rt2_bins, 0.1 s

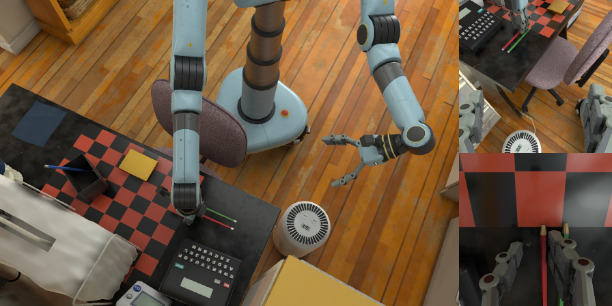R 574 -429 11, -1 -1 -100, -77 64 0, 32. L 587 -31 218, -17 -80 -57, -98 21 0, 104. Camera 851 -388 1153, -36 10 -93, 28 96 0

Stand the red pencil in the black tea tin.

0 128 128 127 128 128 128 178 128 128 128 128 128 128 0
